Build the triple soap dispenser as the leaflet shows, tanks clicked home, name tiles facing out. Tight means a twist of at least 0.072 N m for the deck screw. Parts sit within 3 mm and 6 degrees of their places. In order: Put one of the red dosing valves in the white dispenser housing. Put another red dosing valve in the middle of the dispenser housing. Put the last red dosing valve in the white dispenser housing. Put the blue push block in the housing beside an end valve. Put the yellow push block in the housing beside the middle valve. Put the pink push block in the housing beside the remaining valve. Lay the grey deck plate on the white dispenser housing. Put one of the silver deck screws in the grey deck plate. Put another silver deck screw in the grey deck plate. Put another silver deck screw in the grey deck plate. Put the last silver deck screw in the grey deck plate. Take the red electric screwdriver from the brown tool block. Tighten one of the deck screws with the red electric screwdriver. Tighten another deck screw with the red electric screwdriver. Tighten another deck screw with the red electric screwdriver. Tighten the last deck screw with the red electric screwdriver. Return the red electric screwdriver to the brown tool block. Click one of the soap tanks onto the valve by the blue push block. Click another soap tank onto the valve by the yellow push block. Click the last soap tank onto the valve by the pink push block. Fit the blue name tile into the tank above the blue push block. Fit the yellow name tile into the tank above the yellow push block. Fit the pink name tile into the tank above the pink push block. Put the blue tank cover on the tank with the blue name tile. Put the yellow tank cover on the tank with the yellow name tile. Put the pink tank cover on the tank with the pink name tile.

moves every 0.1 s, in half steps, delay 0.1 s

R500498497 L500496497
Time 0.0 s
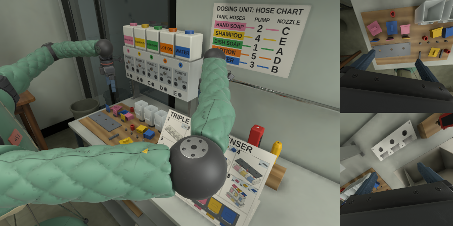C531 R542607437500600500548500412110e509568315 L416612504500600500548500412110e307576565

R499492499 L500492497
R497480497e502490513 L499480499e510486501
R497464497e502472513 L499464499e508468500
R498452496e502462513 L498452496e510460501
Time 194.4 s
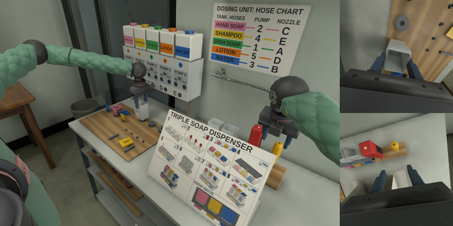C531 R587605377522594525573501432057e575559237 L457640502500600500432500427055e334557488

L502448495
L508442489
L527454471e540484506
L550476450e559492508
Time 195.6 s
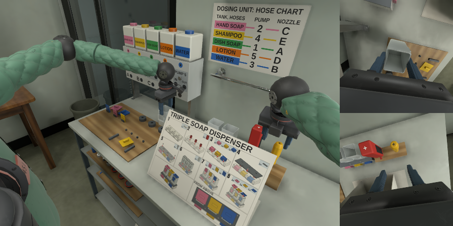C531 R587605377522594525573501432057e575559236 L497630466499600500433499426055e371552488

L612482450e624502473
L613476470501500497500e623498466
L615474489e618506462
L608478505501502497500e612508459
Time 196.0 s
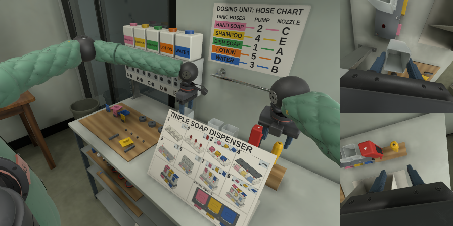C531 R587605377522594525573501432057e575559237 L522627457499600500433499426055e396551483

L588494511
L562512509
L536522508
L511522503
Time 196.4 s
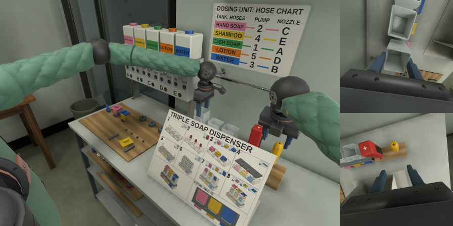C531 R587605377522594525573501432057e575559237 L541627459500600500433500426055e415553476

L497512504
hold
hold
hold
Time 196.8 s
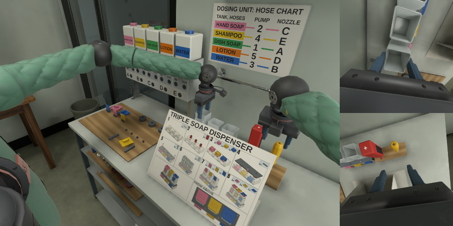C531 R587605377522594525573501432057e575558237 L542630459500600500433500426055e416555475

hold
hold
hold
L496496500
hold
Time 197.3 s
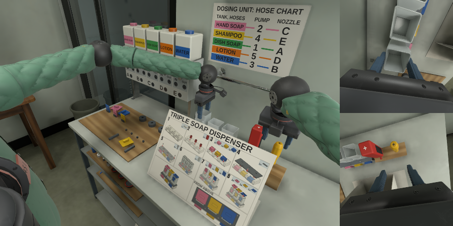C531 R587605377522594525573501432057e575558237 L542630459500600500433500426055e416555475

L496496502
hold
hold
L497498499
L496502497498502501500
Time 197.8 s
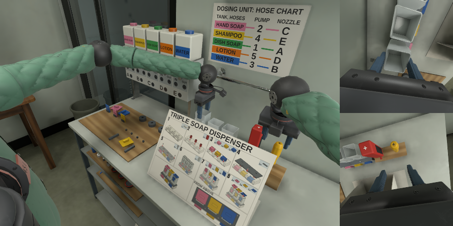C531 R587605377522594525573501432057e575558237 L541630460500600500433500426055e416555475

L496506497
L497508499
L497508499
L497508499
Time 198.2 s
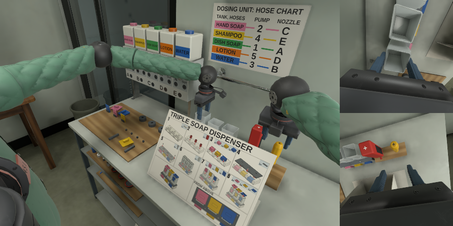C531 R587605377522594525573501432057e575558237 L541632459500600499432499427055e416557475

L497508499
L497508499
L497506499
L497506499e518510492
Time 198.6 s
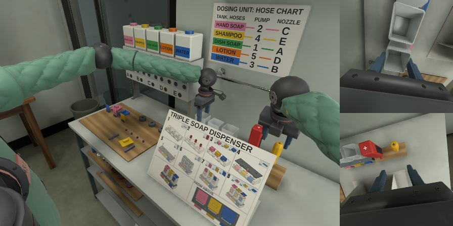C531 R587605377522594525573501432057e575558237 L541635459500600499432499427055e416558475

L497506499e518508492
L497506499
L497508499
L497512499
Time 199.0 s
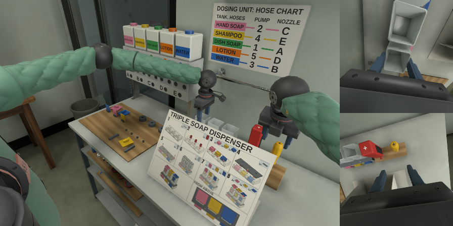C531 R587605377522594525573501432057e575558237 L541636459500600499432499427055e417558475

L498516501
L498520501
hold
L496514500
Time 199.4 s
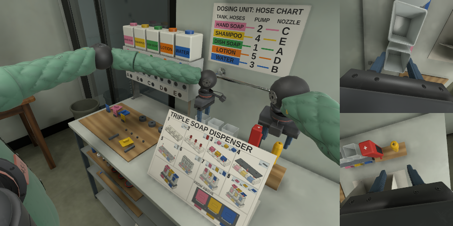C531 R587605377522594525573501432057e575558237 L542637459499600499432499427055e417559475

L496510500
L496508500
L496504500
L496500500
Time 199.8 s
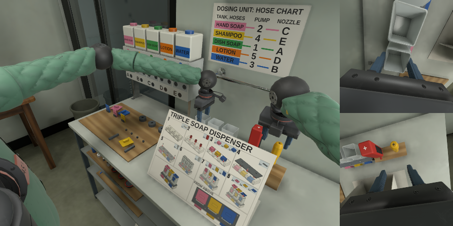C531 R587605377522594525573501432057e575558237 L542637459500600500432499427055e417559475

hold
hold
L497496499500500500500
hold
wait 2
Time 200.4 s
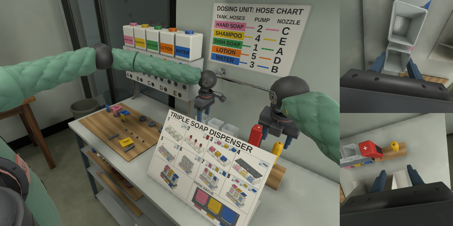C531 R587605377522594525573501432057e575558237 L542637459500600500432500427055e417559475

L496496500500500500513
hold
hold
hold
L497490499
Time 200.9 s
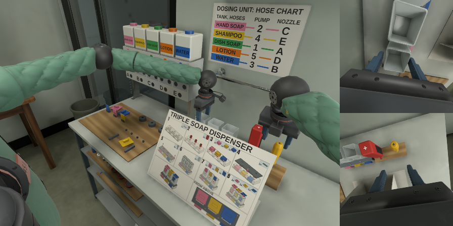C531 R587605377522594525573501432057e575558237 L541636459500600500432499427068e417558475

L497472499
L496454500500498500500
L487442498500496500500
L468446495499490498500e483476507
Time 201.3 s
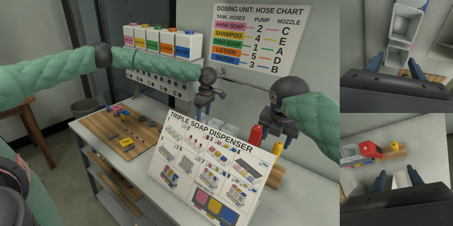C531 R587605377522594525573501432057e575558237 L541631459499600500432499426068e416556475

L436472492500478500500
L410498490500466500497
L390520494500460500500
L381526508498458501500e410516531
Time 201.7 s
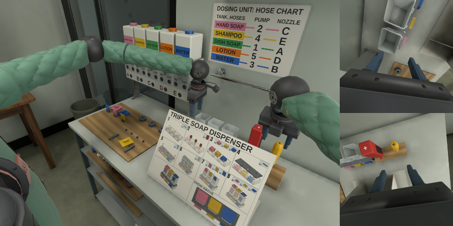C531 R587605377522594525573501432057e575558237 L529625457500600500445500416065e404551480

L378526526498456501500e402514529
L378522540498458501500e397512525
L383518549498462501500e399516519
L388512557500462500497e400514514
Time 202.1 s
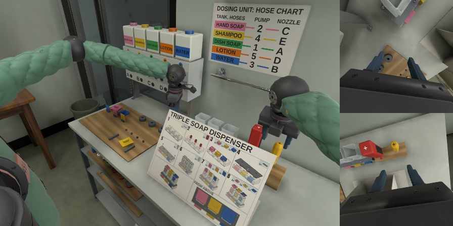C531 R587605377522594525573501432057e575559236 L503631462500600500475500403065e380553487

L387512565500462500497e397508509
L387512569498464501500
L390508570498464501500
L390506570500464500500e406510495
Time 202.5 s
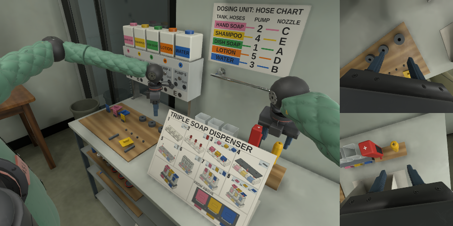C531 R587605377522594525573501432057e575559236 L478634476501600500503500400062e354554489

L392506569501466502500e406504490
L388506571501466502500e408508487
L389510568500468500500e408512482
L387504569500468500497e413506479
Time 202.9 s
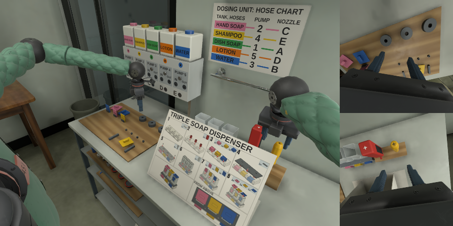C531 R587605377522594525573501432057e575559236 L454636492500600500530500405062e330556487

L387508564501470502500e421512477
L386504567500470500500e419510474
L386506563500470500500e425508471
L384506564501472502500e429506471
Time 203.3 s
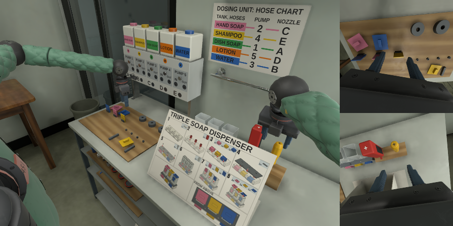C531 R587605377522594525573501432057e575559237 L429638507500600500551499414059e307557480

L387508560501474502500e435508469
L397512554500476500500
L413522546500480500500
L438526532501486502500
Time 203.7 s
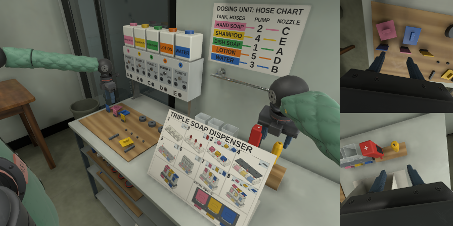C531 R587604377522594525573501432057e575559237 L404641521500600500568499427059e290559472

L464528518501492502500
L487520505
L496508500
hold
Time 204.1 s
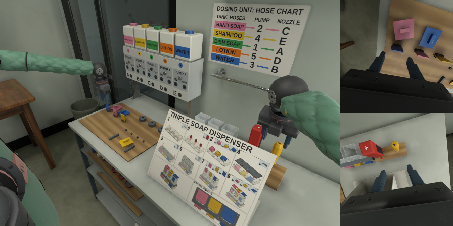C531 R587605377522594525573501432057e575559237 L395647526500600500573500432059e286561470

hold
hold
hold
L503496496
L504496495
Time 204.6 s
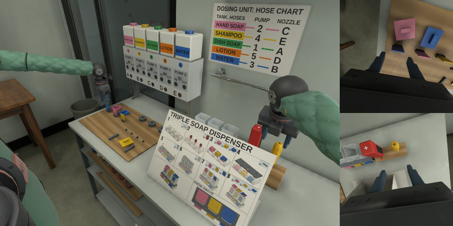C531 R587605377522594525573501432057e575559237 L395647526500600500573500432059e285561470

hold
L500494496
L500494496
L501496497
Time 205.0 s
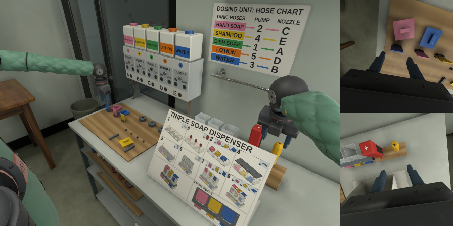C531 R587605377522594525573501432057e575559237 L396647525500600500573500432059e286561470

L501500497
L501516497
L500534500
L500536500
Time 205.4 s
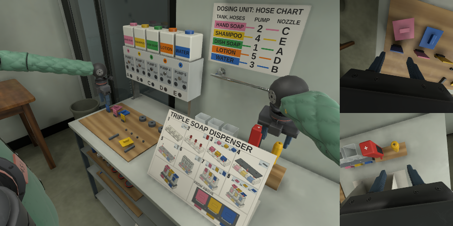C531 R587605377522594525573501432057e575559237 L396649525500600500573500432059e286561470

L501528497
L500518496
L499502498502498499460
L499494498502498499460
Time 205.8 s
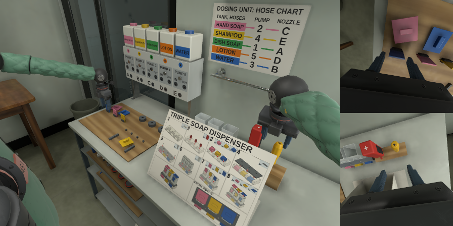C531 R587605377522594525573501432057e575559237 L396656526500600500573500432059e288563471

L501494497500500500460
L501496497500502500460
L501498497500500500490
L499496498500500500490
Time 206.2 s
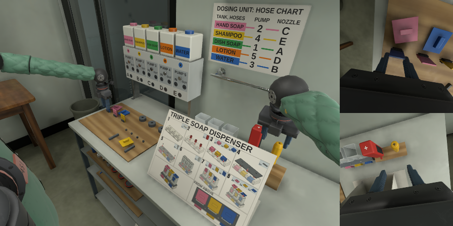C531 R587605377522594525573501432057e575559237 L396656526500600500573500432039e287563471

L499494498500500500490
L501480497
L501460497e507488505
L504434495
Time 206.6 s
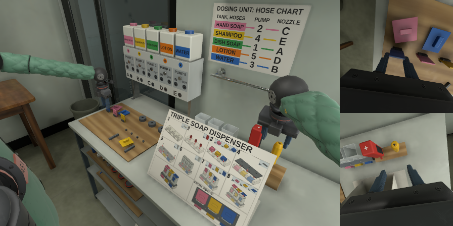C531 R587605377522594525573501432057e575559237 L396654526500600500573500432039e287562471

L509414491
L527400478
L551396465
Re504504511 L578410450500500500500e549476528
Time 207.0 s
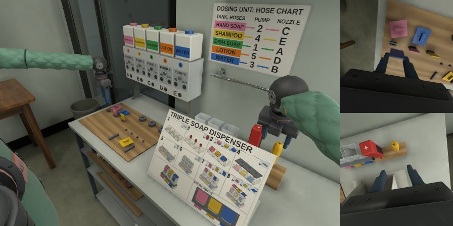C531 R587604377522594525573501432057e575558237 L400635523500600500573500432039e286559470

L593438437e568476536
L604462431502500499500e579482539
L607480429e588486540
L608488427
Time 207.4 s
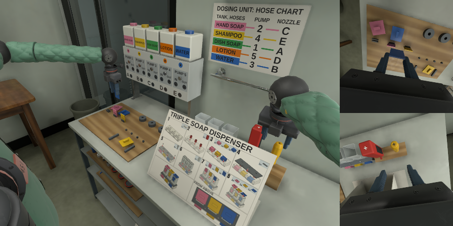C531 R587605377522594525573501432057e575559237 L422623509500600501573500432039e297554476

L612494425501500497500
L610498426e606494535
L612498425e619490533
L612496425e618492528
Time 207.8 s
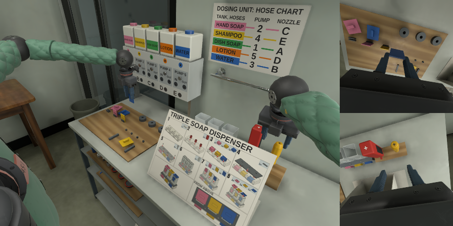C531 R587605377522594525573501432057e575559237 L446623493501600502573500432039e317552483

L610496426502500499500e620494523
L610496426e624498518
L610496426501500497500e628498512
L610498426501500497500e631502506
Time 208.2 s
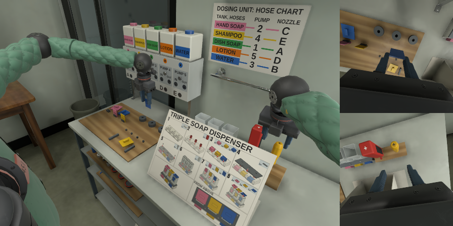C531 R587605377522594525573501432057e575559237 L471622477501600502574501432039e342550488

L609498429e630502499
L611498428501500497500e633504493
L611498428e634506486
L606496428501500497500e628506480
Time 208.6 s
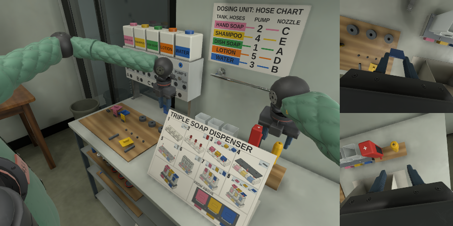C531 R587605377522594525573501432057e575559236 L496623461502600503574500432039e369549488

L605496429503500496500e629506473
L607496430e628506466
L606496430e628512459
L606498428e627516453
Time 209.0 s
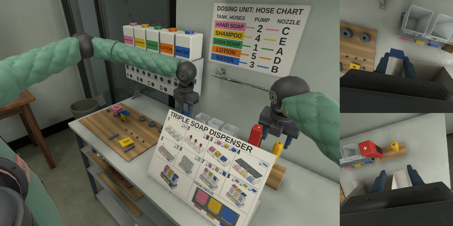C531 R587605377522594525573501432057e575559237 L521622445503600504574500432039e396548483

L608498427501502497500e623512446
L606502430503502496500e618512440
Re505502513 L602504432e613520436
L587506443e599520439
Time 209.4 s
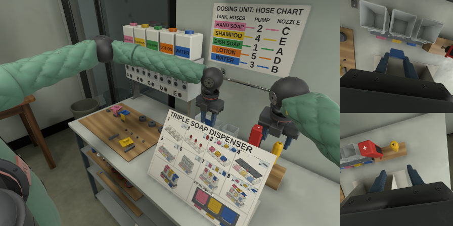C531 R587605377522594525573501432057e575559237 L545624429504600505573500432039e422549472

L565512457
L542514481501500497500
L524512503
L516510516
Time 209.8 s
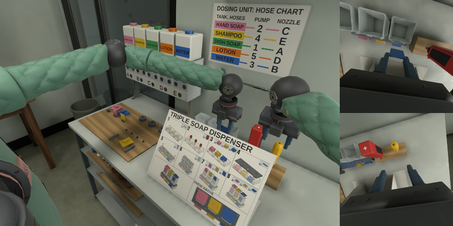C531 R587605377522594525573501432057e575559237 L559627422504600505573500432039e437552462

L515506519
L510500510
L502498504
hold
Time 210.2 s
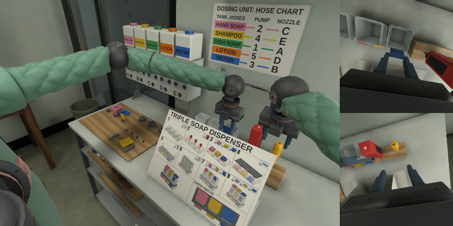C531 R587605377522594525573501432057e575559237 L562628425505600505573500432039e439554460

hold
hold
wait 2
L494496501
hold
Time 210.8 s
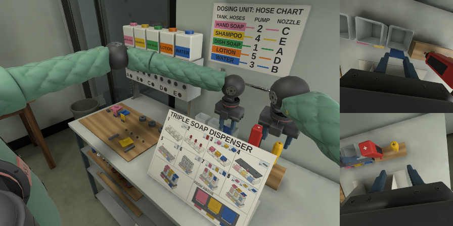C531 R587605377522594525573501432057e575559237 L562628425505600505573500432039e439554460

hold
hold
L498498501
L499502503
L500504504
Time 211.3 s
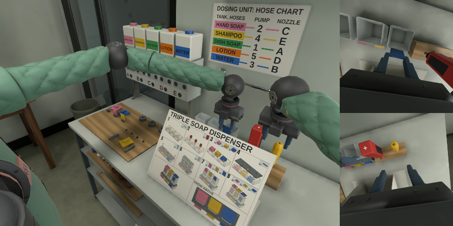C531 R587605377522594525573501432057e575559237 L562628425505600505573500432039e439554461

L500504504
L501504502
L498504501
L497504499
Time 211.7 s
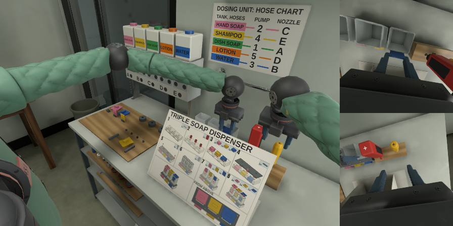C531 R587605377522594525573501432057e575559237 L562630426505600505573500432039e439555461

L497504499
L497506499
L498508501
L498508501498498501500
